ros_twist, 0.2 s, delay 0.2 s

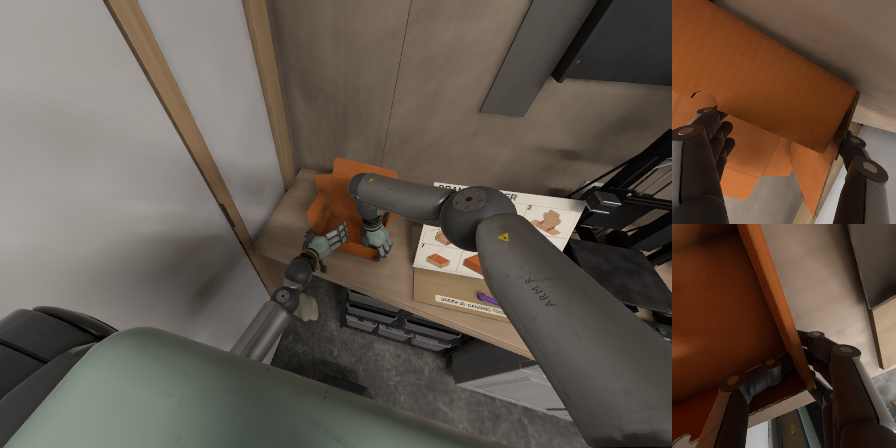R 589 1 42, 3 -20 -98, -35 -92 18, 1, tips 0 3 136, 23 16 147, 0 22 147, -23 7 143. L 603 185 82, 95 -6 -31, -5 94 -34, 120, tips 0 70 145, 23 -67 147, 0 -68 147, -23 -67 147. Base. Camera 124 23 718, 62 17 -76, 26 -97 0

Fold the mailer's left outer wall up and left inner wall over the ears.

right_twist: {linear: {x: 0.000, y: 0.000, z: 0.000}, angular: {x: 0.00, y: 0.00, z: 0.00}}
right_gripper: {position: 0.000}
right_thumb: {thumb_x: 0.000, thumb_y: 0.000, thumb_z: 0.000}
right_index: {index_x: 0.000, index_y: 0.000, index_z: 0.000}
right_middle: {middle_x: 0.000, middle_y: 0.000, middle_z: 0.000}
right_ring: {ring_x: 0.000, ring_y: 0.000, ring_z: 0.000}
left_twist: {linear: {x: 0.000, y: -0.005, z: -0.001}, angular: {x: 0.02, y: -0.02, z: 0.01}}
left_gripper: {position: 0.105}
left_thumb: {thumb_x: 0.000, thumb_y: 0.000, thumb_z: 0.000}
left_index: {index_x: 0.000, index_y: 0.000, index_z: 0.000}
left_middle: {middle_x: 0.000, middle_y: 0.000, middle_z: 0.000}
left_ring: {ring_x: 0.000, ring_y: 0.000, ring_z: 0.000}
cmd_vel: {linear: {x: 0.000, y: 0.000}, angular: {z: 0.00}}
